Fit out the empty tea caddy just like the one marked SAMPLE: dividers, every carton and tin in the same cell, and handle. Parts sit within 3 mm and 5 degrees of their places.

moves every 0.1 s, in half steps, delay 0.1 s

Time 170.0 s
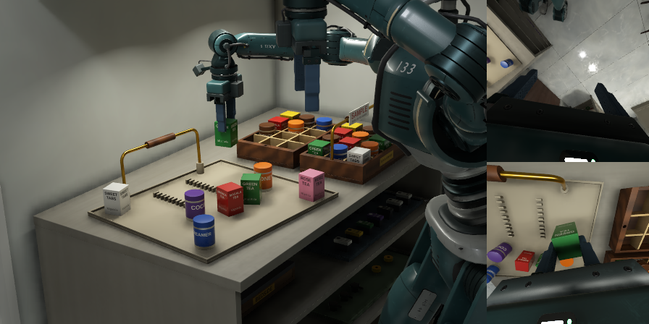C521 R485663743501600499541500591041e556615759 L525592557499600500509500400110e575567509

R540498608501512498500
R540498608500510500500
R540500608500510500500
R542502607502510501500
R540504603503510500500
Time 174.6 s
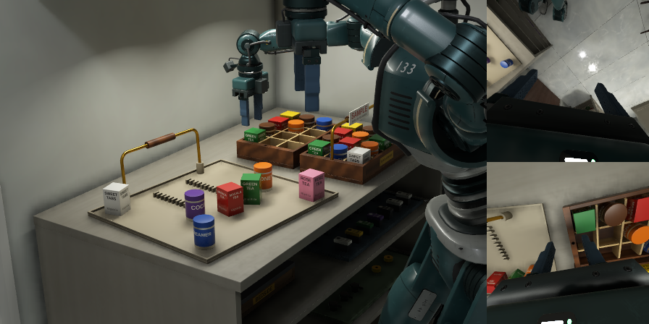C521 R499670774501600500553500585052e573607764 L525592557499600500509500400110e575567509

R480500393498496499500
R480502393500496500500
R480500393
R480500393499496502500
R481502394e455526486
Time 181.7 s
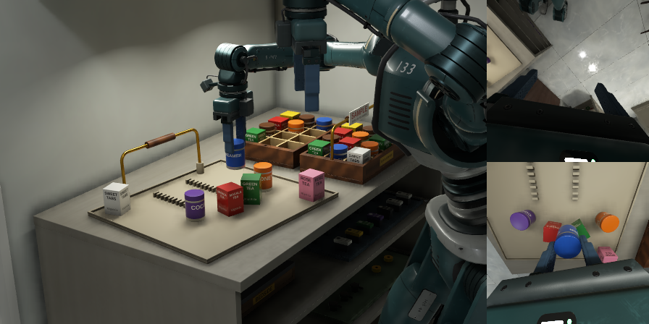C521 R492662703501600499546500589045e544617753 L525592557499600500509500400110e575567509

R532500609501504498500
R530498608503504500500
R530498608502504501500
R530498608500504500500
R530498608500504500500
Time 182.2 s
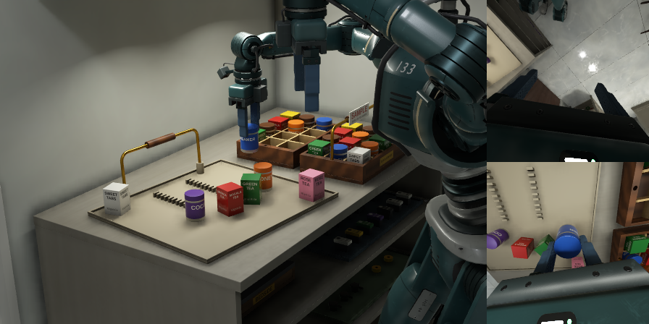C521 R499662728501600500549500587045e566609763 L525592557499600500509500400110e575567509

R530500608501504498500
R530500608501504498500
R530500608502504501500
R532500606502504501500
R532500606500504500500
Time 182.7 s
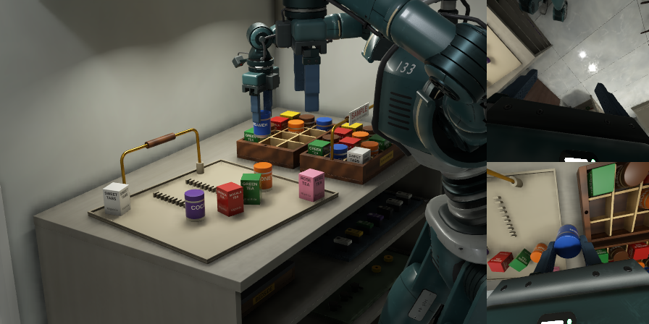C521 R508662760501600500553500585045e581602765 L525592557499600500509500400110e575567509

R528504601
R520514576501502498500
R513520547503502500500
R506514521
hold
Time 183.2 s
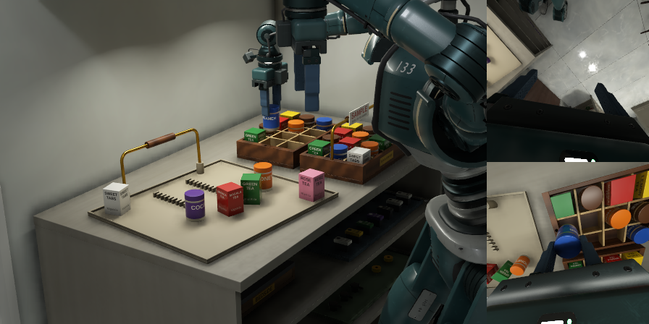C521 R513665780501600500555499584045e585599765 L525592557499600500509500400110e575567509

hold
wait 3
R498500499
R497500497
hold
hold
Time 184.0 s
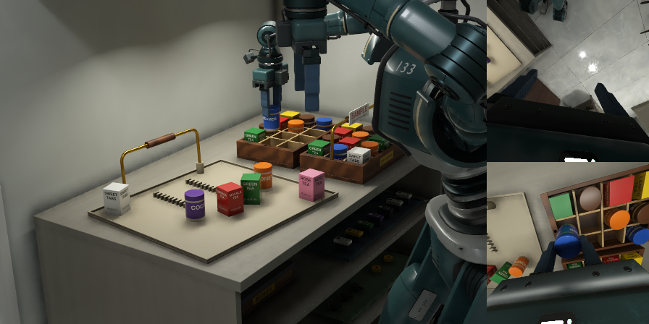C521 R513666780501600500555499584045e585599765 L525592557499600500509500400110e575567509

hold
R506510499
R507522501497500500500
R506532499
R500540500
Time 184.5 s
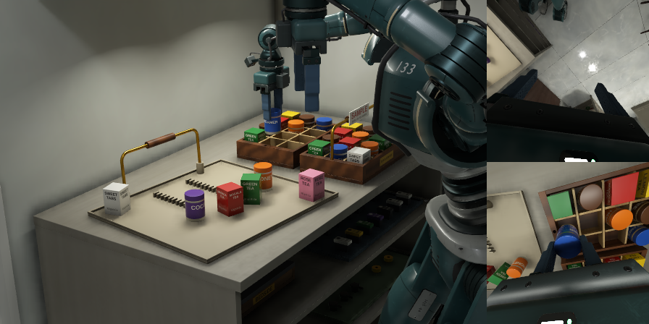C521 R514668780501600499555500584045e586599765 L525592557499600500509500400110e575567509

R500550500
R500554500
R500548500
R500540500
R500528500
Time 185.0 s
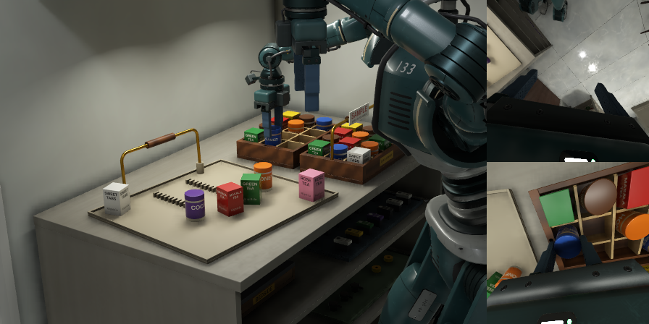C521 R514681780501600499555500584045e583601765 L525592557499600500509500400110e575567509

R500520500
R500510500
R500504500
hold
hold
R500500500
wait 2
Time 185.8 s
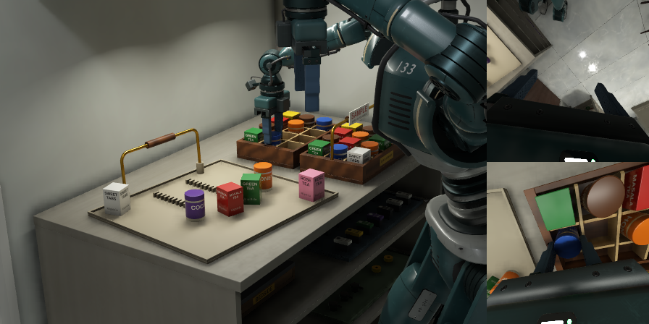C521 R514685780501600499555501584045e582602765 L525592557499600500509500400110e575567509

hold
R500500500500500500510
R500500500500500500509
hold
hold
R500496500
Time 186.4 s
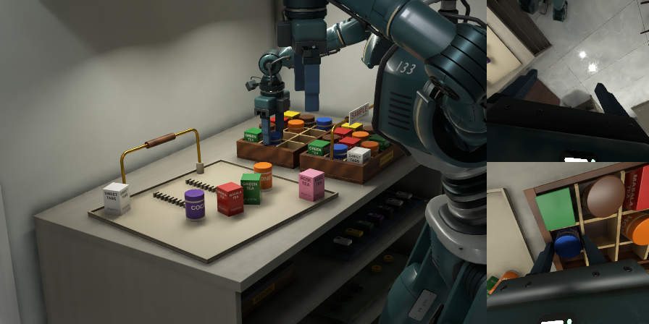C521 R514685780501600499555501584054e582602765 L525592557499600500509500400110e575567509

R500486500
R500472500
R500458500
R499448489
R495446459500496500500
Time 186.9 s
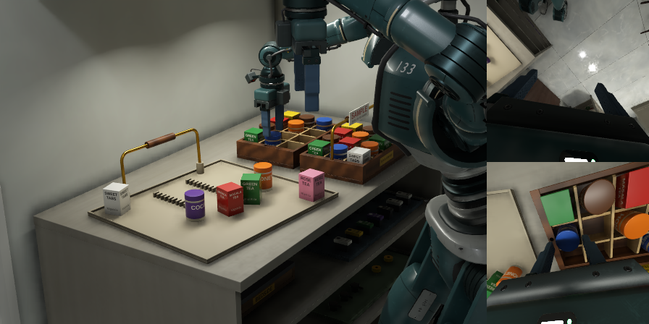C521 R514678780501600499555500584054e583600765 L525592557499600500509500400110e575567509

R492454428500492500500
R489470403500492500500
R485486392500490500500
R486498388498490499500
R485502386498490499500
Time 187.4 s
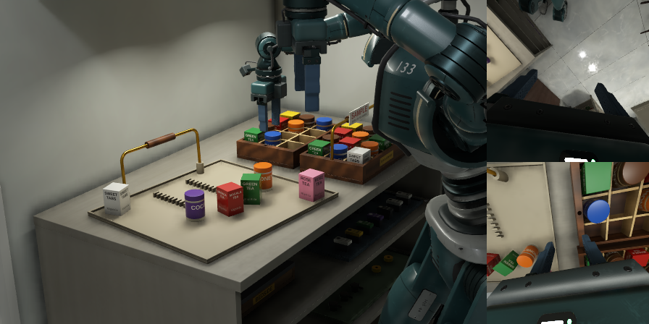C521 R512669760501600500549500587054e585598765 L525592557499600500509500400110e575567509

R486500388500492500500
R486502388500492500500
R486510390498490499500
R488520405497492500500
R491530438499494502500
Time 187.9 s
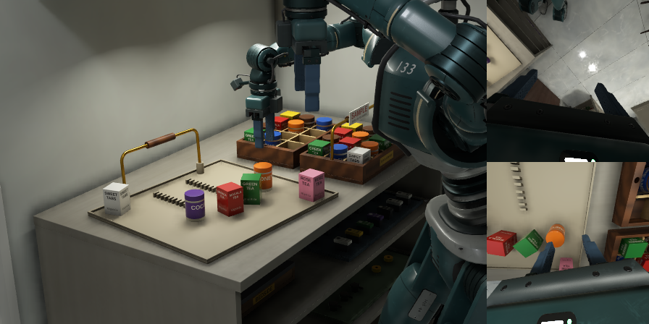C521 R508671728501600499541500591054e575606765 L525592557499600500509500400110e575567509

R497532469
R499520489
hold
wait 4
R500500503
hold
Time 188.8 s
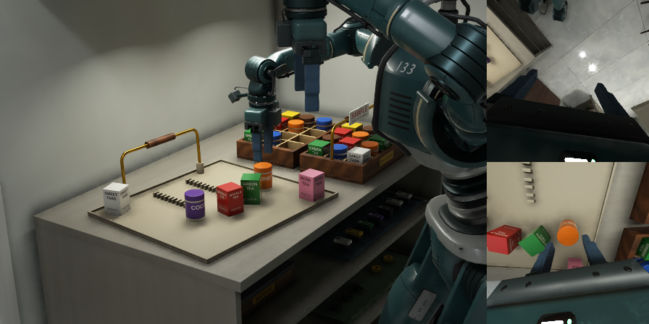C521 R507675722500600499540501592054e569610764 L525592557499600500509500400110e575567509

hold
hold
R500512500501500498509
R500526497
R500534497
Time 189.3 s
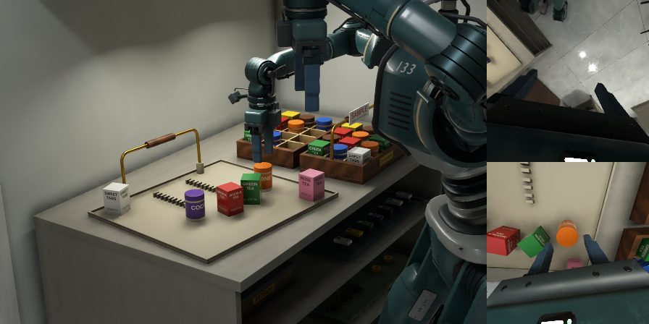C521 R507677722501600500540500592062e569610764 L525592557499600500509500400110e575567509

R500536500
R500534500
R500530500
R500518500
hold
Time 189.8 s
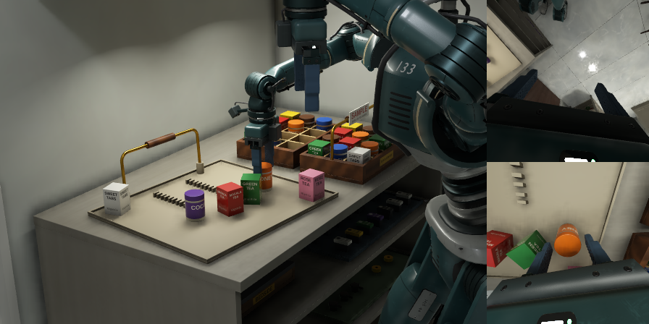C521 R507686722501600500540500592063e568613763 L525592557499600500509500400110e575567509

R500500500
R500500500
R500500500500500500460
R500500500500500500460
R500500500500500500460
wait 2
R500500500500500500460
R500500500500500500460
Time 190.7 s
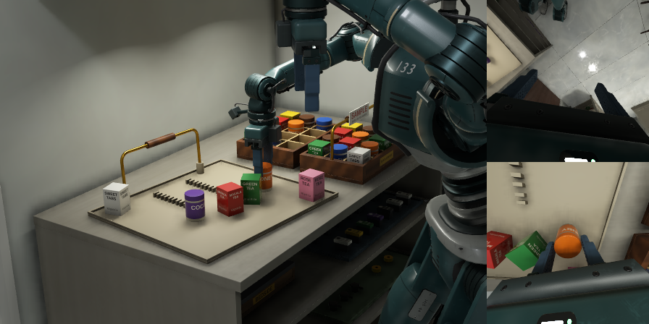C521 R507686722501600500540500592046e568613763 L525592557499600500509500400110e575567509

R500500500500500500490
R500498500500500500490
R500488500500500500490
R500476500
R500460500
R500448500
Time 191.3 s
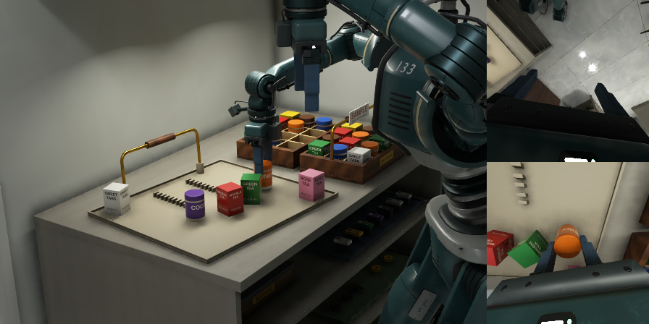C521 R507684722501600500540500592045e568612763 L525592557499600500509500400110e575567509

R498438499
R502434504
R512436526498502499500
R524446553498506499500
R535464578500508500500
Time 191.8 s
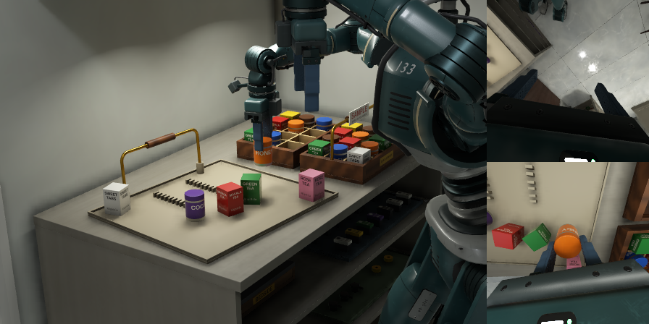C521 R508668724501600500540500592045e572608764 L525592557499600500509500400110e575567509

R540480593500508500500e577454504
R545492599500508500500e575458497
R544496601500508500500e568464493
R545500599501508498500e559468491
R542498600502508501500
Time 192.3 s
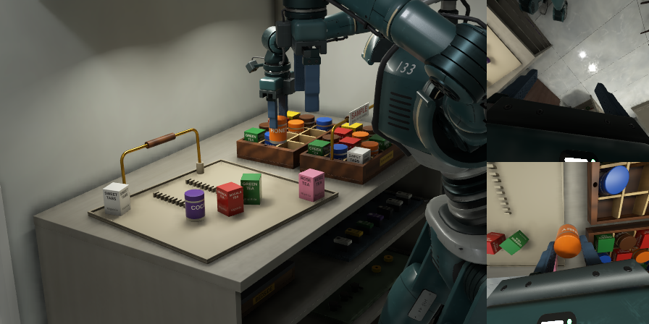C521 R518663748501600499547500589045e590596764 L525592557499600500509500400110e575567509

R544500601503508500500
R545500599501508498500
R545502596500508500500
R542506591500506500500
R529514568500504500500
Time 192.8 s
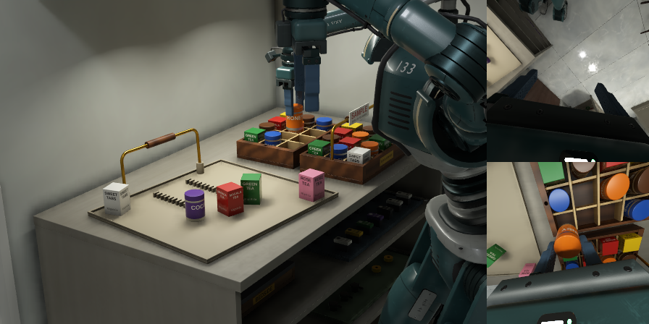C521 R530663774501600499553500585045e601590762 L525592557499600500509500400110e575567509

R517520542
R508514519
hold
R501500498
hold
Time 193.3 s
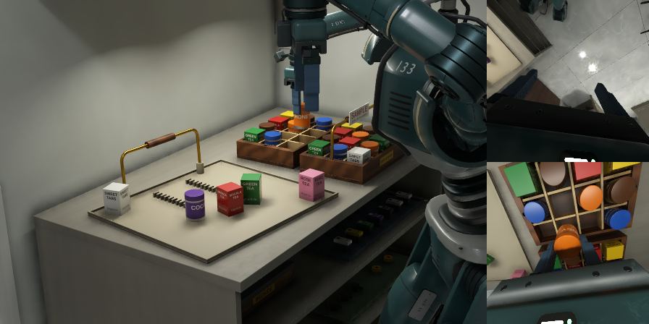C521 R534666785501600499554500584045e602590762 L525592557499600500509500400110e575567509

hold
hold
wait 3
R501512498502502501500
R501528498e497512503
R500544500
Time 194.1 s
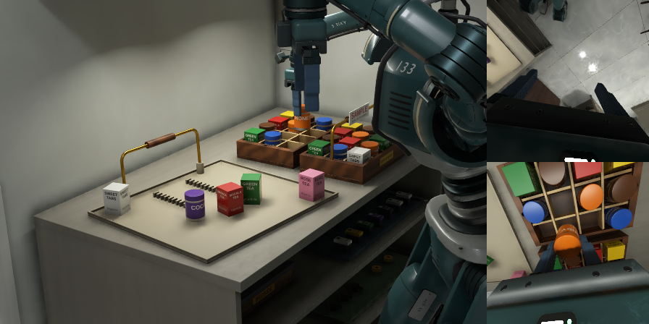C521 R534668784501600499555500583045e602589762 L525592557499600500509500400110e575567509

R499556502
R500560500
R500558500
R502544501
R500528500
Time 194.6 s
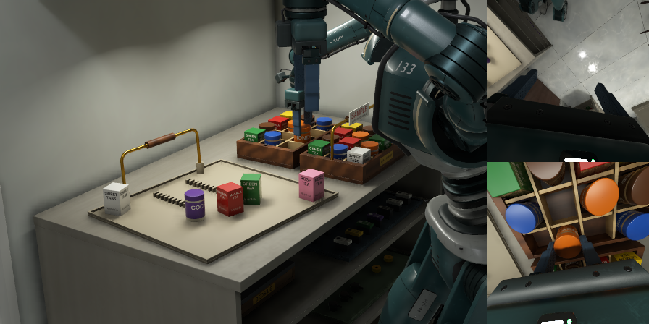C521 R534682784501600499555500583045e598593763 L525592557499600500509500400110e575567509

R500512500
hold
hold
hold
R501502498500500500510
R501502498500500500509
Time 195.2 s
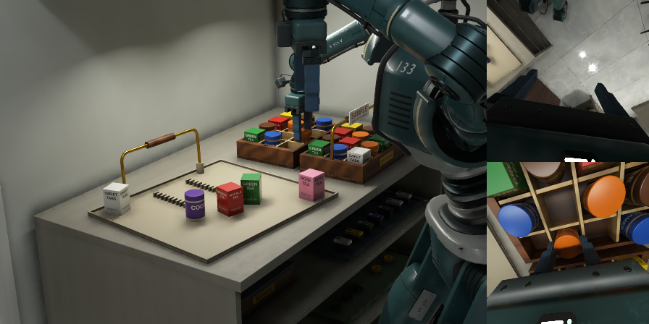C521 R534685784501600499555500583045e597594763 L525592557499600500509500400110e575567509

hold
hold
R499492502
R499482502
R500468500
R501454498
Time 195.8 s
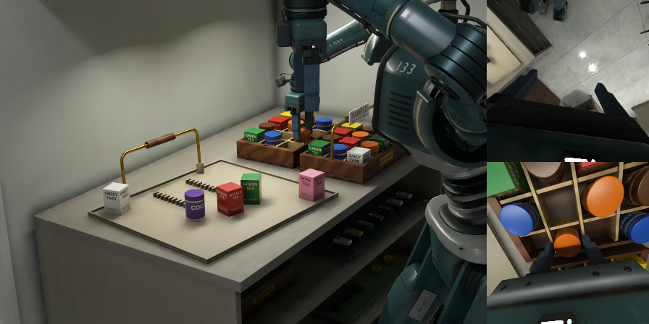C521 R534683784501600499555500583054e597593763 L525592557499600500509500400110e575567509

R493446484500502500500
R477446455500504500500
R463458428500506500500e500500500
R454476411500508500500e485514506
R449492401500510500500
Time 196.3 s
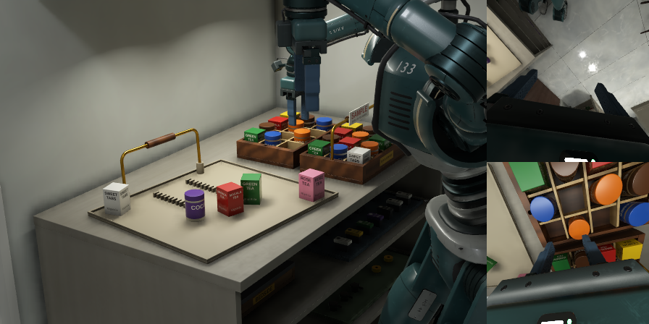C521 R530671776500600500557500582054e600591762 L525592557499600500509500400110e575567509

R449498398498510499500
R449502396498508499500
R449502396500508500500
R450502397500508500500
R449500398500508500500
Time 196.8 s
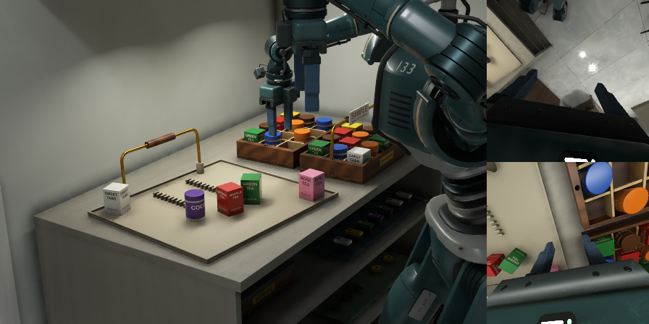C521 R517670749501600500564499577054e588597765 L525592557499600500509500400110e575567509

R449500398500508500500
R447500397499510502500
R449502396499510502500
R449502396498508499500
R449500398498508499500
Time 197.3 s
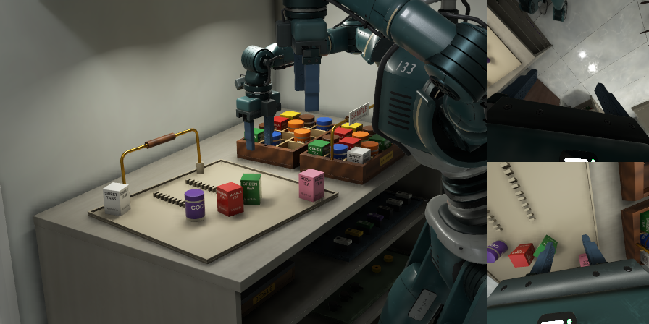C521 R504670722501600500570499571054e567610763 L525592557499600500509500400110e575567509

R449500398500508500500e403540454
R450504400500508500500e405534445
R450510400500508500500e412532440
R461522419499508502500
R474532450
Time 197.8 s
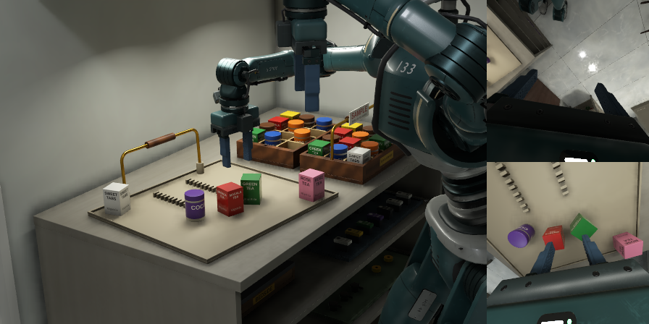C521 R491671694502600500575499566054e541622750 L525592557499600500509500400110e575567509

R488530477
R495516493500500500500
hold
R502500501
hold
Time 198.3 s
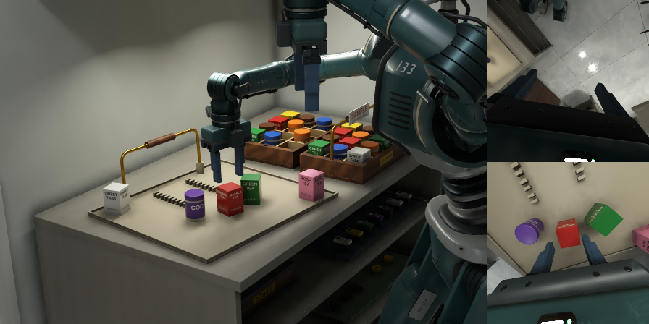C521 R487676687501600500576499564054e536625744 L525592557499600500509500400110e575567509

R502506501500500500508
R503518500
R503530500500502500500
R501534498497502500500
R501534498
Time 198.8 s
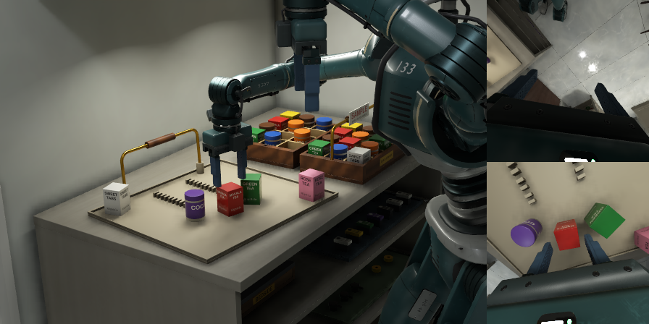C521 R488678688501600500576499564062e537626745 L525592557499600500509500400110e575567509

R500532500
R500524500
R500512500
hold
hold
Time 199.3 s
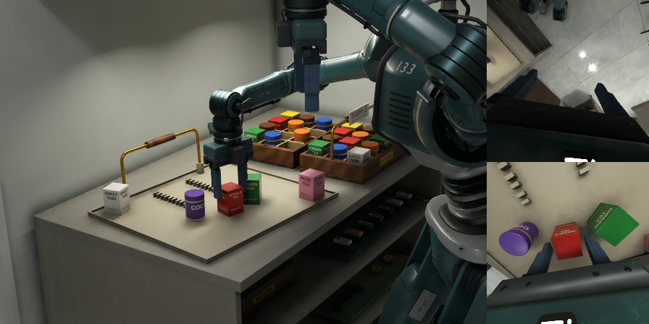C521 R488686687501600499577500564062e538629744 L525592557499600500509500400110e575567509

R500500500500500500460
R500500500500500500460
R500500500500500500460
R500500500500500500460
R500500500500500500490
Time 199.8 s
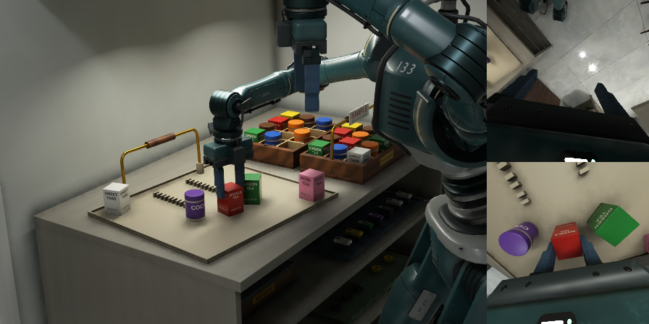C521 R488686687501600499577500564044e538629744 L525592557499600500509500400110e575567509

R500500500500500500490
R500498500500500500490
R500488500500500500490
R500474500
R500460500
R500450500
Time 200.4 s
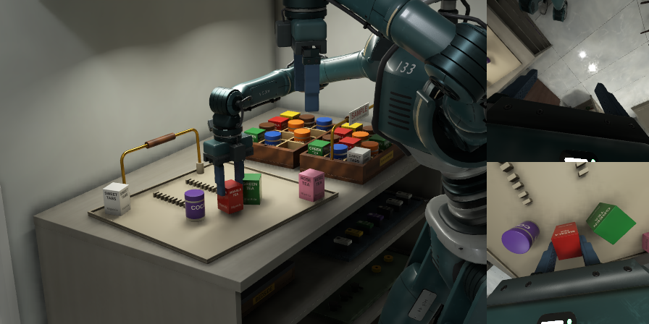C521 R488683687501600499577500564042e537628745 L525592557499600500509500400110e575567509

R500438500
R503432503
R510436526500498500500
R518446554500494500500
R526464578500492500500
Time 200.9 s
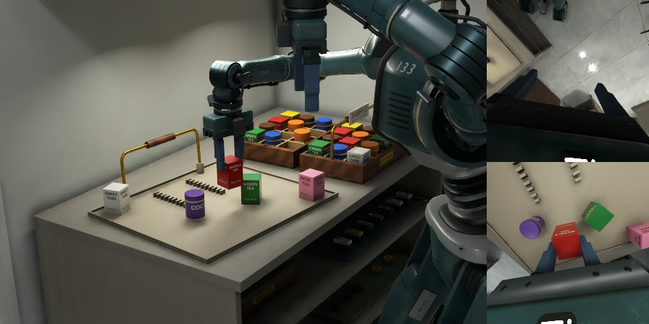C521 R489668689501600499577500564042e538623747 L525592557499600500509500400110e575567509

R530482592501492498500
R532492599501492498500
R534496600500492500500
R534500600500492500500
R534500600500492500500
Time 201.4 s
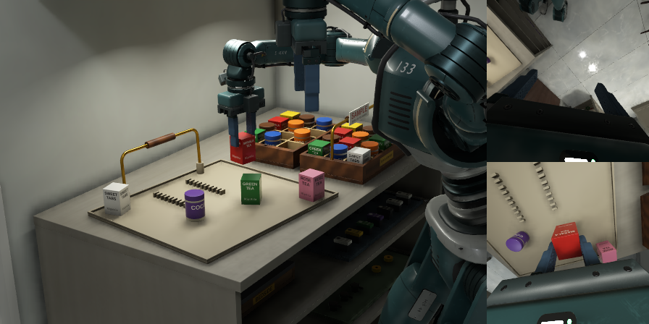C521 R495663711501600499572500569042e556615759 L525592557499600500509500400110e575567509

R534500600501492498500
R534498600501492498500
R534498600500492500500
R534500600502492501500
R534500600502492501500
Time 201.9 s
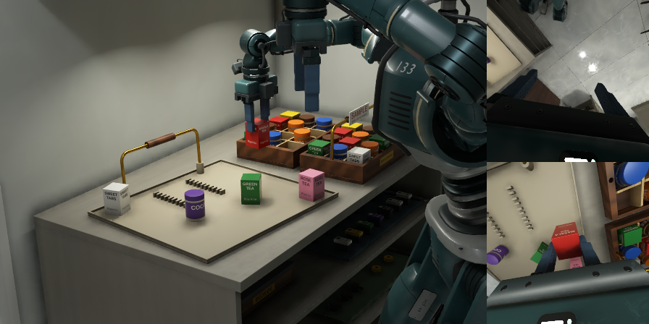C521 R505662740501600499566500575042e576605765 L525592557499600500509500400110e575567509

R534498598500492500500e548480501
R534498600501492498500e540484499
R532498599501492498500
R534500600503492500500
R534500600502492501500
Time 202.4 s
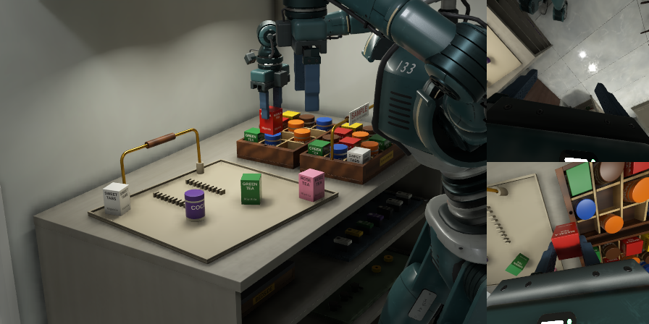C521 R514662767502600499560500580042e588598765 L525591557499600500509500400110e575567509

R534502598500492500500
R532506591500492500500
R522514567
R513520541
R506514518
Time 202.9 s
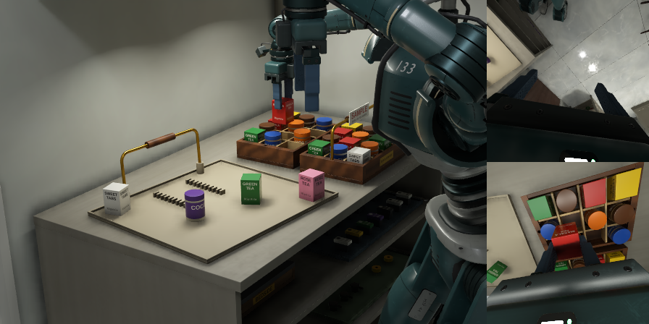C521 R521664790501600499555500583042e591596764 L525592557499600500509500400110e575567509

R502506504
hold
hold
R498510499500498500500
R497520497
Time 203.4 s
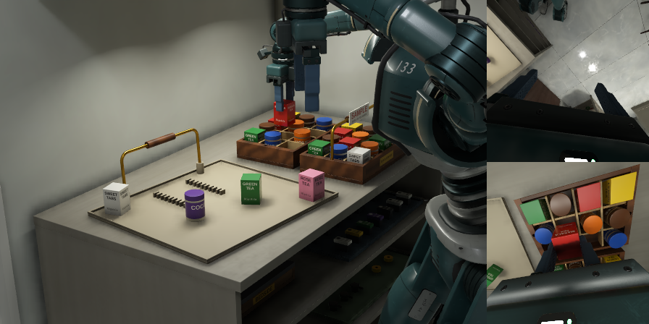C521 R522666793501600500555500583042e590596764 L525592557499600500509500400110e575567509

R497532497
R498540499
R500548500
R502552501
R500550500
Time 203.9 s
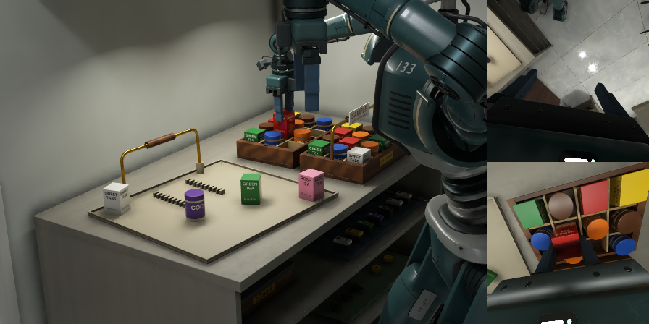C521 R522675792501600500554500584042e588598765 L525592557499600500509500400110e575567509

R500540500
R500528500
R500520500
hold
hold
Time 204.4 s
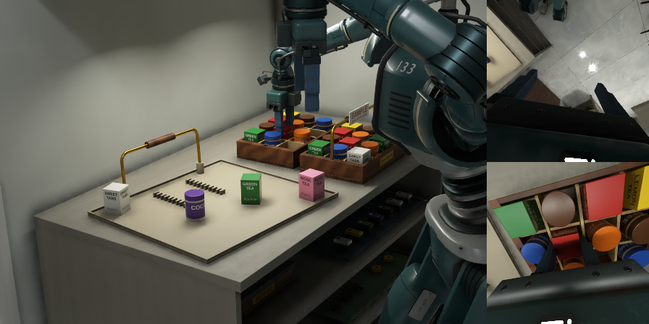C521 R522685792501600499555500584042e585600765 L525592557499600500509500400110e575567509

hold
R500502500498500499510
hold
hold
hold
R500492500
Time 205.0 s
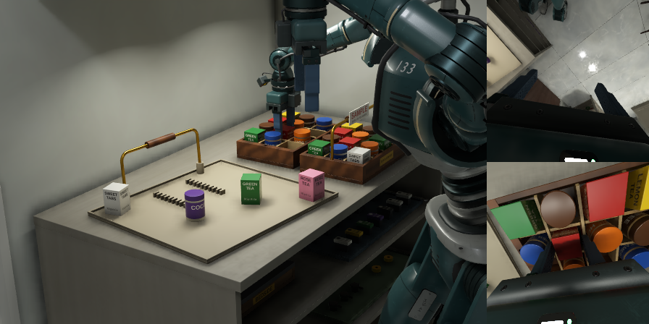C521 R522685792502600499555500584052e584600765 L525592557499600500509500400110e575567509

R500482500
R500466500
R500454500
R487446487502498501500e517496498
R467448465503496505500
